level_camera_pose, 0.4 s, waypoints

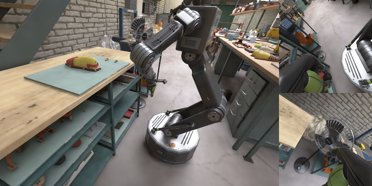R 325 15 1338, 0 100 1, -81 -1 58, 83, tips 15 -2 125, 24 96 125, 6 97 125, -10 40 66, -22 39 60. L 138 529 857, -1 100 -3, -30 -4 -95, 5, tips 15 -33 124, 16 -63 125, 7 -45 63, -10 -43 56, -22 -42 51. Base. Camera 1178, 4 52 85, 100 -7 0
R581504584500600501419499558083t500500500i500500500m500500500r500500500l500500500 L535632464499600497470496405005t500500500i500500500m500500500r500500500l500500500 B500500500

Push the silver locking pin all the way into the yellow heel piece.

R581504585500600501419499558084 L530617449500600496467496406000t503467484i506534483l501501501
